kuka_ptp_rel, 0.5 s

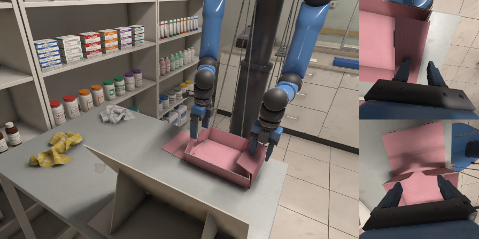R joints -21 12 93 0 -105 -66, 479 -59 921, 0 0 -100, -100 4 0, 91. L joints -3 9 95 0 -104 0, 491 196 912, 0 0 -100, 5 100 0, 44. Torso joints 781. Base. Camera 1242 257 1439, -76 -41 -50, -50 87 4

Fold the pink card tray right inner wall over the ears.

R: PTP_REL {A1 0.10, A2 -0.12, A3 0.27, A4 0.01, A5 -0.15, A6 -0.10}
L: GRIP(43.6)
